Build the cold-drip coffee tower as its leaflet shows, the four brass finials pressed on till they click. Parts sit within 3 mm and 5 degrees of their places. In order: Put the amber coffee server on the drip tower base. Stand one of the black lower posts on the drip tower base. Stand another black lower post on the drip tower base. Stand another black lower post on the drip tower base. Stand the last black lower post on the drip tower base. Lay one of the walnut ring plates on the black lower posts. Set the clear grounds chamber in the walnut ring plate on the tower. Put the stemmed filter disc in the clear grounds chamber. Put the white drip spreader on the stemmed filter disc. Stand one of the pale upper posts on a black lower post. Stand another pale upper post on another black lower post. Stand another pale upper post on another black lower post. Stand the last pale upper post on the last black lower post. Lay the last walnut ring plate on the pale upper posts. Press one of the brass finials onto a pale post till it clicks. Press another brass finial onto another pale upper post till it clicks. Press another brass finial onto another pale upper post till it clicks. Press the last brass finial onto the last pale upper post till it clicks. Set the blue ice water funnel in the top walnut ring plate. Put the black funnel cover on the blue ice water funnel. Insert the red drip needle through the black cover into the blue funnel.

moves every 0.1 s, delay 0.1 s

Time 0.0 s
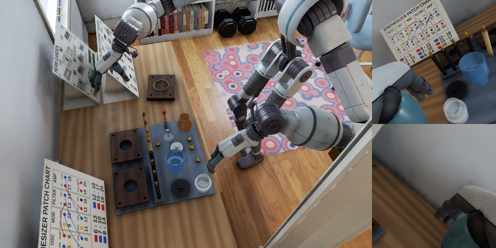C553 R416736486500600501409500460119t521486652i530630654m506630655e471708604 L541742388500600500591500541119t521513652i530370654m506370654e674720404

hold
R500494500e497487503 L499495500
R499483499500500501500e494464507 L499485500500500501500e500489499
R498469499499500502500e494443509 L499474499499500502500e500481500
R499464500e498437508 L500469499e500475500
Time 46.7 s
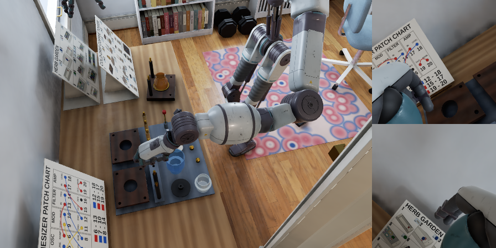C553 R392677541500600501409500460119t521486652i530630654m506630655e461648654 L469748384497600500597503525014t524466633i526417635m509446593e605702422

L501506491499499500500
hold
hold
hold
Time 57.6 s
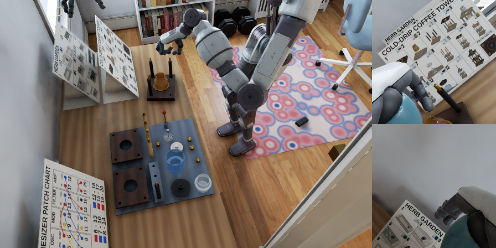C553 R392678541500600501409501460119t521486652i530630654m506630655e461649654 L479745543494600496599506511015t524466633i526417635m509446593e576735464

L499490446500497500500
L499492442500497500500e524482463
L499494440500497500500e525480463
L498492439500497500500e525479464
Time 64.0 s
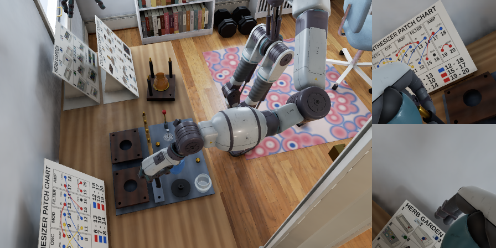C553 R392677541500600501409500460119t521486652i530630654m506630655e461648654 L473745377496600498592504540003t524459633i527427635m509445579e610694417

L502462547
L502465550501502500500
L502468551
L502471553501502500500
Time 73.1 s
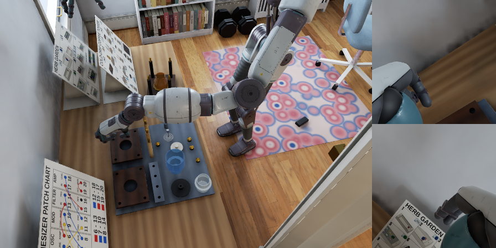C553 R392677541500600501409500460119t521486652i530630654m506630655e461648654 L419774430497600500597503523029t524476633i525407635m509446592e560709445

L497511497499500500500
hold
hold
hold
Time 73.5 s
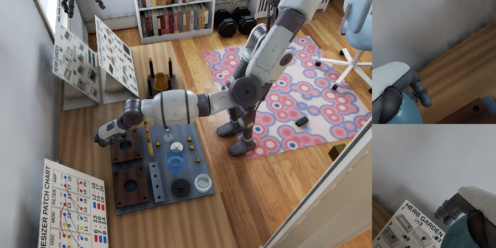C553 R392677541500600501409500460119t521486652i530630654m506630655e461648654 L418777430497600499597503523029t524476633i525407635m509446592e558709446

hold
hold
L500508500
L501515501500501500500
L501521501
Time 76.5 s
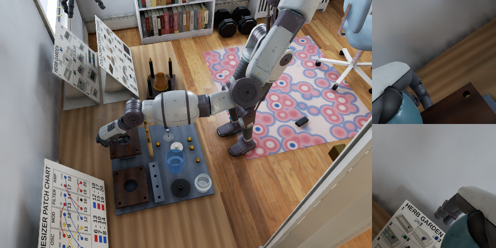C553 R392677541500600501409500460119t521486652i530630654m506630655e461648654 L419778430497600499597503522018t525469634i526416635m509445579e559710446

L500473500
L500455500e504486485
L501448500e504483483
L501444500e502481484
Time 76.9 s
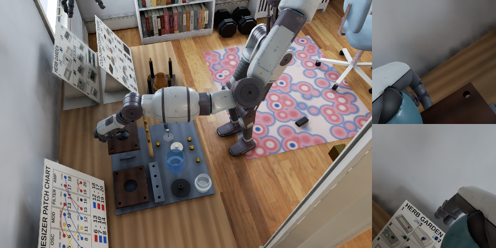C553 R392677541500600501409500460119t521486652i530630654m506630655e461648654 L419763430496600499597504522018t525469634i526416635m509445579e560706442

L501447501
L502460506
L504474513501501499500
L510484528501502499500
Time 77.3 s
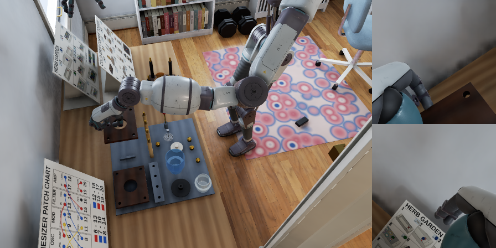C553 R392678541500600501409501460119t521486652i530630654m506630655e461648654 L420747432497600499597504522018t525469634i526416635m509445579e561701438

L514482542500503499500
L518484552500503499500
L519487555500503499500
L519492556501503499500
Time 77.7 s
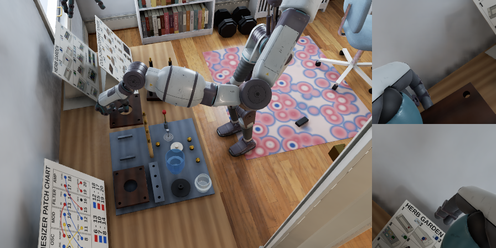C553 R392677541500600501409500460119t521486652i530630654m506630655e461648654 L426741451497600499598504518018t524469634i526416635m509445579e566704437

L518495556501504499500e506508502
L519497555501504499500
L519498555500504498500
L519498556501503498500
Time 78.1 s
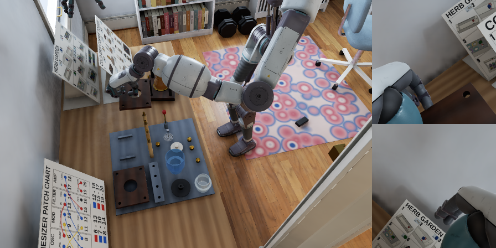C553 R392678541500600501409501460119t521486652i530630654m506630655e461649654 L434739473497600499599503514018t524469634i526416635m509445579e568708439

L519499556501503499500
L519501557501504499500
L519502556500504499500
L518503555500504499500
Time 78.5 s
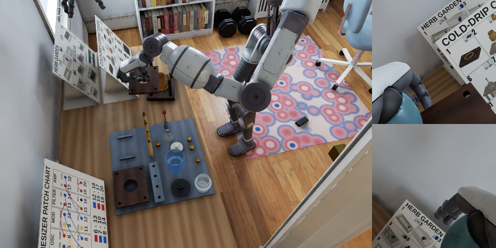C553 R392677541500600501409500460119t521486652i530630654m506630655e461648654 L442739495497600500600503509018t524469633i526416635m509445579e568714444

L519506555500503498500e493511515
L518506555500503499500
L518508554501503499500
L516512548501503499500
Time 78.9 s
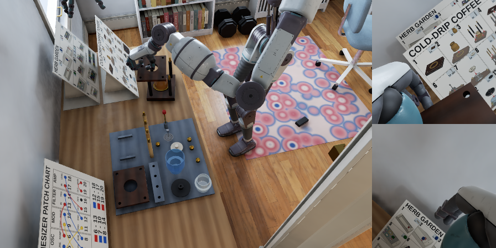C553 R392677541500600501409500460119t521486652i530630654m506630655e461648654 L449742517498600500600502505018t524469633i526416635m509445579e565719450

L513512539500503499500
L509511526500502499500
L506509516
L503506507
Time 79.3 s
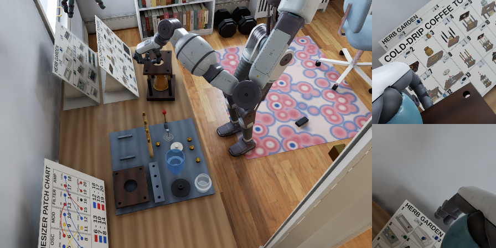C553 R392677541500600501409500460119t521486652i530630654m506630655e461648654 L454746529499600500600501502018t524469634i526416635m509445579e565724456

hold
L500500500
L500499500
hold
L500503500
L500509500500501499500
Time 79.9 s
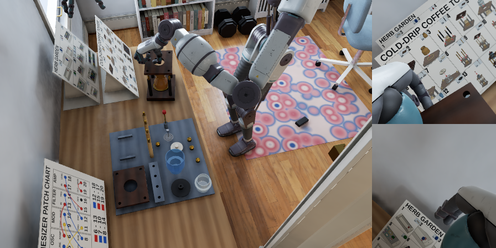C553 R392677541500600501409500460119t521486652i530630654m506630655e461648654 L454747530499600500600501502018t524469633i526416635m509445579e565724456

L501513500
L500511500
L500509500
L500509500t502484493m500499499e503501499
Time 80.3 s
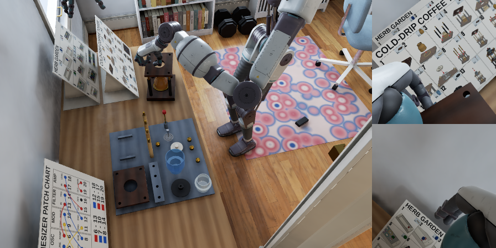C553 R392677541500600501409500460119t521486652i530630654m506630655e461648654 L454751530499600500600501501018t524469633i526416635m509445579e566725457

L501508500e503500499
L500505500e502500499
hold
hold
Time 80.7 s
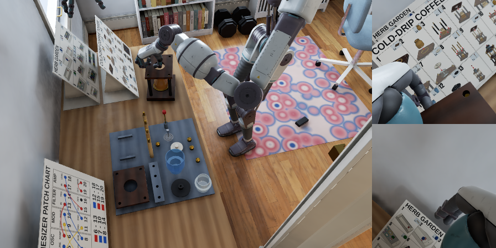C553 R392677541500600501409500460119t521486652i530630654m506630655e461648654 L454754530499600500600501501019t525469633i526416635m509444578e567725457

hold
hold
L500503500
L501507500499500500500
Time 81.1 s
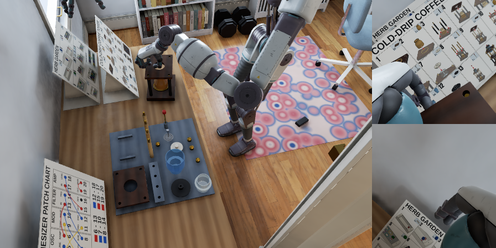C553 R392677541500600501409500460119t521486652i530630654m506630655e461648654 L454754530499600500600501501019t525469633i526416635m509444578e567725457

L501507500
L500504500
L499505500
L500507500500501500500
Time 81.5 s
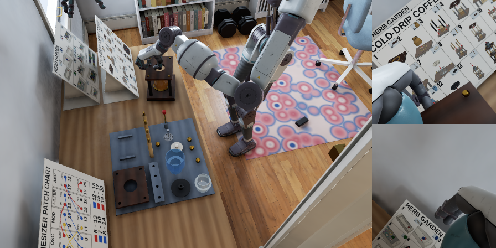C553 R392677541500600501409500460119t521486652i530630654m506630655e461648654 L454757530499600500600501501019t525469633i526416635m509444578e568726457

L501506500
hold
hold
L500500500t501492497i501508497
Lt500501500i500501500
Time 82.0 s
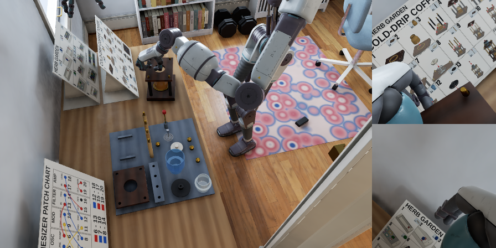C553 R392677541500600501409500460119t521486652i530630654m506630655e461648654 L454758530499600500600501500019t525469633i526415635m509444578e569727457

L500499500i500499500
Lt500501500
L500499500t500501500i500499500
Lt500501500
L500499500t500506501i499495500m500500501
L500499500t500507501i499494499m500501506
Lt499504499m500500507
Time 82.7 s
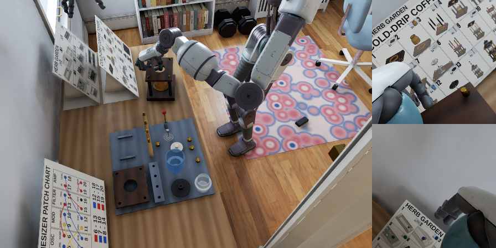C553 R392677541500600501409500460119t521486652i530630654m506630655e461648654 L454758530499600500600501500026t525474634i525411636m509444579e568727457

Lt499500499i499498500m500500507
Lm500500507
L500493500m500501506
L500482500i500501500m500501505
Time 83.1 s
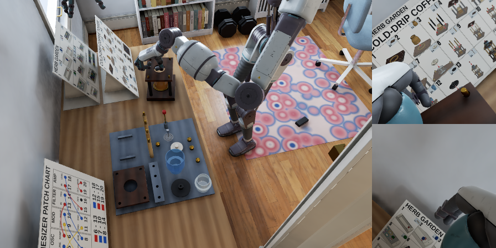C553 R392677541500600501409500460119t521486652i530630654m506630655e461648654 L454758530499600500600501500029t524476633i524408635m509445589e568726457

L501473498500499501500
L502472495500498500500m500500502
L503479495
L502489497
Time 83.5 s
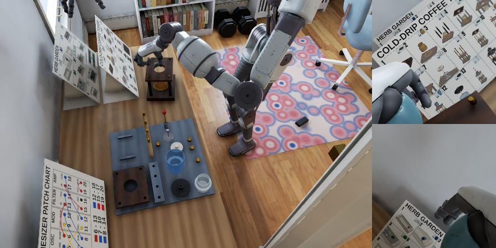C553 R392677541500600501409500460119t521486652i530630654m506630655e461648654 L455748528498600500600502502028t524476633i524408635m509446593e566724456

L501498499e499497497
Le499498497
hold
hold
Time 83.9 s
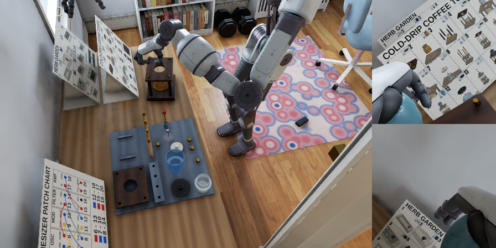C553 R392677541500600501409500460119t521486652i530630654m506630655e461648654 L455746528499600500600501502029t524476633i524408635m509445593e566723455

Lt500502504i500496506m500500505
Lt500511514i502484516m499498524
Lt502526519i505471518m498473550
Lt499529514i507470510m499434553
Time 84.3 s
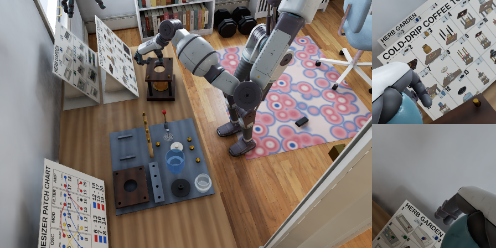C553 R392677541500600501409500460119t521486652i530630654m506630655e461648654 L455746528499600500600501502041t524482643i525397648m508446609e566723455

Lt499526504i506483503m501436534
Lt497514499i505495500m503457510
Li503498500m502479500
Li502497500m501489500
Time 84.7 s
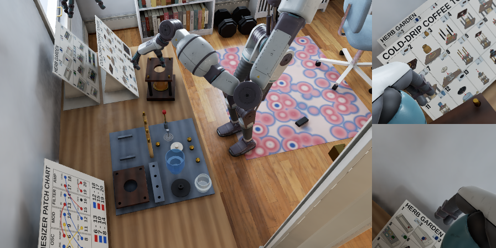C553 R392677541500600501409500460119t521486652i530630654m506630655e461648654 L455746528499600500600501502116t523512652i533373654m509378654e566723455

Lt499501500
Li500499500
L500499499t500493501i500501500m500502500
L504494491500497500500t500489502i500504501m500505500
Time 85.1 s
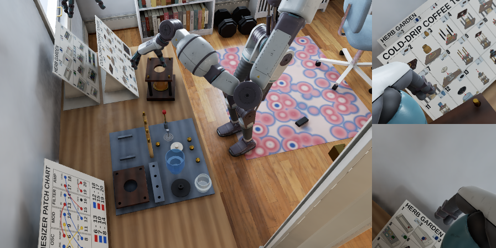C553 R392677541500600501409500460119t521486652i530630654m506630655e461648654 L455746528499600500600501502119t521514652i534371654m509370655e566723455

L509487481500494500500t500487501i500507501m500509500
L516484466500490500500t500489500i500510500m500510500
L521484455500486500500t500490500i500510500m500511500
L524488448500484500500t500490500i500510500m500511500e530493475
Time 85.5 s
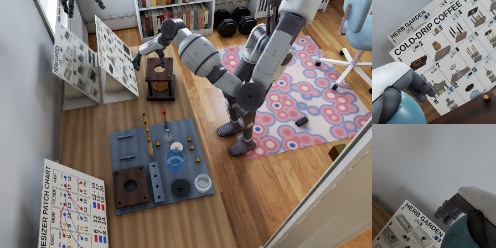C553 R392677541500600501409500460119t521486652i530630654m506630655e461648654 L459741519499600500599501512097t522498653i534381655m509380654e572722449

L525491446500484500500i500510500m500511500
L524494445499484500500t500494500i500511500m500511500
L525498446499484500500t500496500i500510500m500505500
L525501447500483500500i500504500m500505500
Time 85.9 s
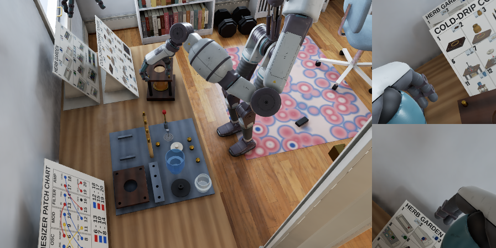C553 R392677541500600501409500460119t521486652i530630654m506630655e461648654 L469738497498600500594502534075t522489653i534394655m509394654e586720440

L525501446500483499500t500497500i500503500m500504500e534492481
L525503446499483499500t499500500i500501500m500501500e533490481
L524504445499484500500t500493500i500505500m500503500e534489483
L524507446499484500500t500499500i500501500m500501500e535491486
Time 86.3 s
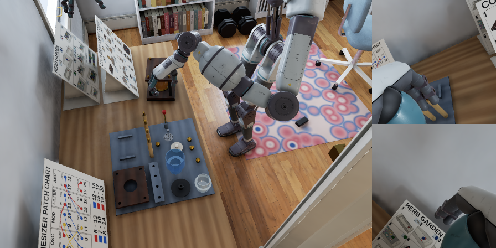C553 R392677541500600501409500460119t521486652i530630654m506630655e461648654 L479739475498600499584502554069t521487653i534398655m509397654e600716432

L524507446499484500500t500496500i500502500m500503500e533490487
L525508447499484499500t500502500i500499500m500501500e532489488
L525509447500484499500e531489489
L524509447500483500500m500499500e530489491
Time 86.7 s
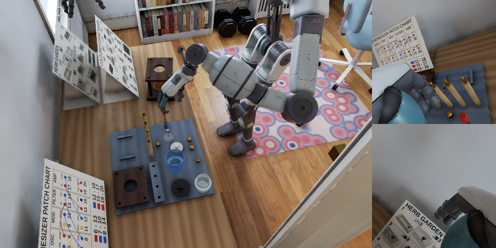C553 R392678541500600501409500460119t521486652i530630654m506630655e461648654 L488742453499600499570502571064t521484653i534400655m509399655e614712427

L524512447499483500500e528489492
L524512447499484500500
L524513447499484500500
L524514447499484500500
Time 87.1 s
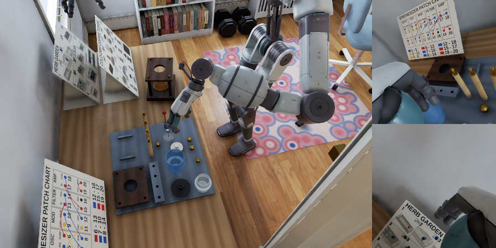C553 R392677541500600501409500460119t521486652i530630654m506630655e461648654 L498746431499600498552502585066t521485653i534399655m509399655e625708424

L523515448499484500500
L523515448499485500500e517490495
L523517449499485500500e515491496
L523518448499484500500e513493497
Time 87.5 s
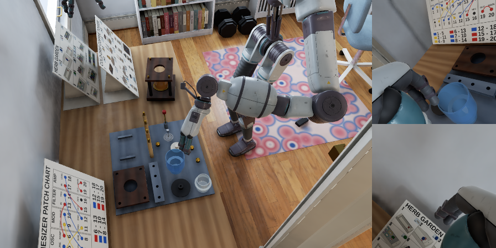C553 R392677541500600501409500460119t521486652i530630654m506630655e461649654 L507752410499600498532502595066t521485653i534399655m509399655e633704422

L522519450499485500500
L521518455499486500500
L517517462499488500500
L513513472499491500500
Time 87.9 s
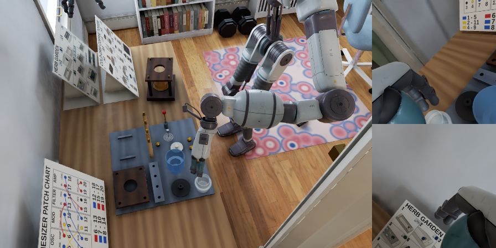C553 R392677541500600501409500460119t521486652i530630654m506630655e461649654 L516760391499600497512503599066t521485653i534399655m509399655e636703423

L508510481499494500500
L504505490
hold
hold
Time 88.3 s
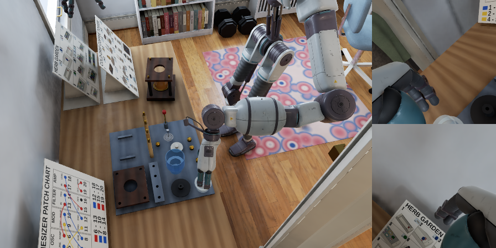C553 R392677541500600501409500460119t521486652i530630654m506630655e461648654 L519763384500600497505503600066t521485653i534399655m509399655e636704423

hold
L500514500500500499500
L500527499t500498500i500502500m500502500e497507504
L501530500t500495500i500505500m500505500
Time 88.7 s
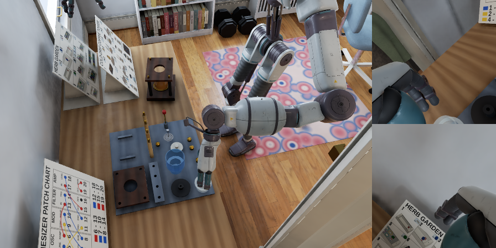C553 R392677541500600501409500460119t521486652i530630654m506630655e461648654 L519766384500600497505503600066t521485653i534399655m509399655e635706424

L500521500m500505500
L500513500t500495500i500505500m500505500
L501509501t500496500i500505500m500505500
Lt500496500i500506500m500505500
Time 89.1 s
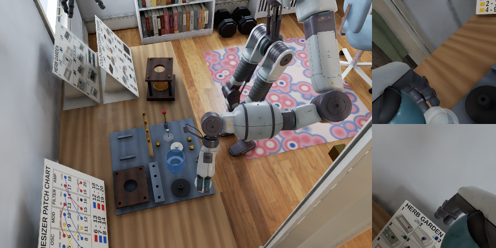C553 R392677541500600501409500460119t521486652i530630654m506630655e461648654 L519775384501600497505503600055t522480654i534405655m509404655e635708425

Lt500496500i500506500m500505500
Lt500500499i500501500m500501500
Lt500494499i500502499m500502499
Lt501488499i499505499m500504499
Lt501485498i499507499m500506498
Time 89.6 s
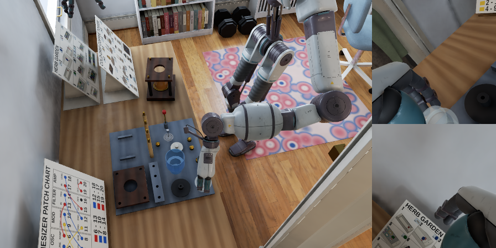C553 R392677541500600501409500460119t521486652i530630654m506630655e461648654 L519775384501600497505503600049t522478653i534409655m509408654e635708425

L500497500
L500492499t501485497i499509498m500508498
L500482499
L500475500i499509499
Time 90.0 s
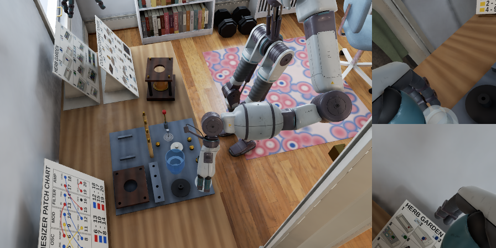C553 R392677541500600501409500460119t521486652i530630654m506630655e461648654 L519772384501600497505503600048t522477653i534409654m509409654e636707425

L500474501t501485498i499508499
L500480500
L500489500
hold
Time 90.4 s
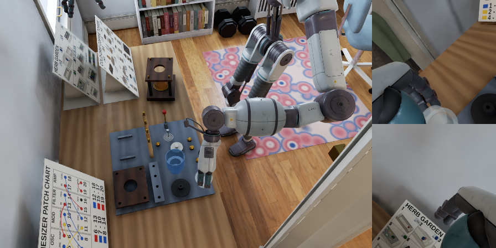C553 R392677541500600501409500460119t521486652i530630654m506630655e461648654 L519764384500600497505503600048t522477653i534409655m509409654e636704423

hold
hold
hold
L498488505500501500500
L496476512500503500500e500490494
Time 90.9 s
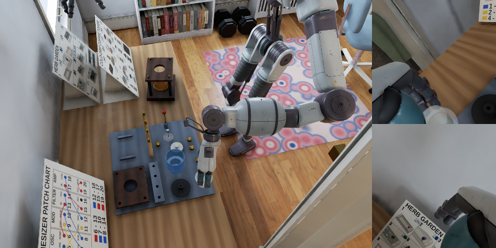C553 R392677541500600501409500460119t521486652i530630654m506630655e461649654 L519763384501600497505503600048t522477653i534409655m509409654e636704423

L492463521499506500500
L489459530500508500500
L487459538501510500500
L485461541501511500500
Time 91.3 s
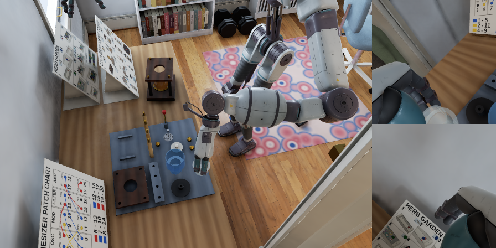C553 R392677541500600501409500460119t521486652i530630654m506630655e461648654 L515747395499600496516504599048t521477653i534409655m509409654e635700420

L484465545500512499500
L483470548501513499500e484500498
L481474550501513500500e482502499
L481477551501513500500e479505501
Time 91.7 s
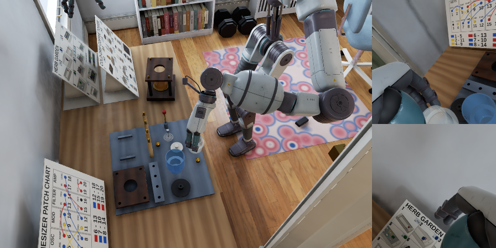C553 R392677541500600501409500460119t521486652i530630654m506630655e461648654 L508734414499600496532504595048t521477653i534409655m509409654e630700420

L481480552501514500500e476509503
L480482553501514500500e474510504
L480485553501514500500e472511505
L480486554501514500500e470511507
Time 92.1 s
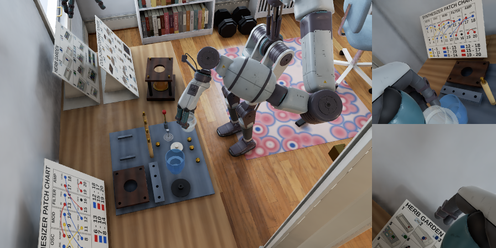C553 R392677541500600501409500460119t521486652i530630654m506630655e461648654 L501727435498600497550504587048t521477653i534409655m509409654e620703421

L480490554501515499500
L480491554501515500500
L480493554501515500500
L480494555501514500500
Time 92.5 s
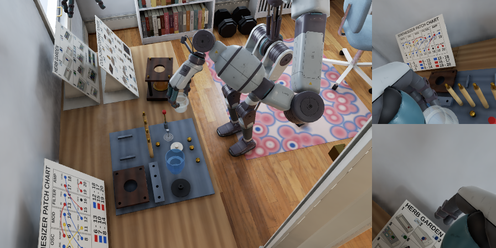C553 R392677541500600501409501460119t521486652i530630654m506630655e461648654 L493723457498600498566503575048t521477653i534409655m509409654e607709426

L479495555501514500500e463510513
L479497555501515500500
L480499554500515500500
L480500555501515500500
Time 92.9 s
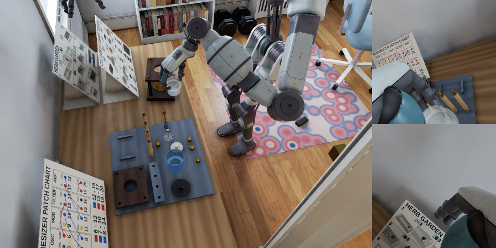C553 R392677541500600501409500460119t521486652i530630654m506630655e461648654 L485722479498600498580503560048t521477653i534409655m509409654e592713432

L479501554501515500500
L479503554501515500500e467508520
L480506554501514500500e468507520
L480508554501514501500e470507521
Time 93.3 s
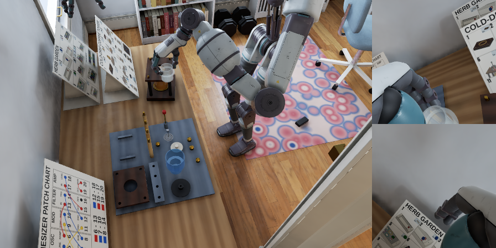C553 R392677541500600501409500460119t521486652i530630654m506630655e461648654 L477723501498600499590502543048t521477653i534409655m509409654e578717440

L480511554501514501500e472509523
L480513552501514500500e474508524
L483515546501513500500e480508522
L486516538501510500500e486507518
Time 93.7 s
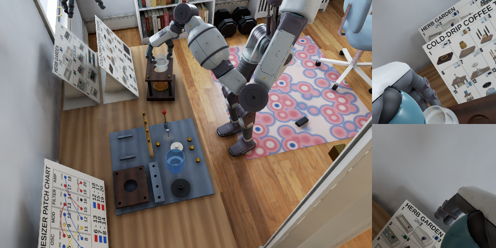C553 R392677541500600501409500460119t521486652i530630654m506630655e461648654 L469728522498600500597502524048t521477653i534409655m509409654e567720450

L490514527501507501500
L493511517501505501500
L497506507
hold
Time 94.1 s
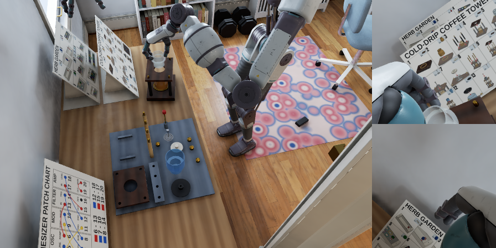C553 R392677541500600501409500460119t521486652i530630654m506630655e461648654 L466733531498600500599502517048t521477653i534409655m509409654e565722454

hold
hold
hold
L501507500
L501513500
